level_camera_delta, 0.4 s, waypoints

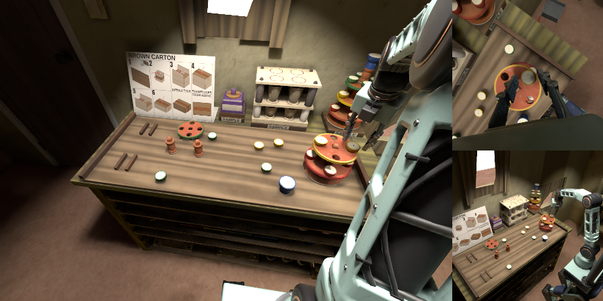R 416 416 466, 20 97 17, 66 -1 -75, 51. Base. Head 8 45. Camera 606, 0 71 71, 100 0 0

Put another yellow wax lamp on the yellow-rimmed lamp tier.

R458476533496491504505 E500500
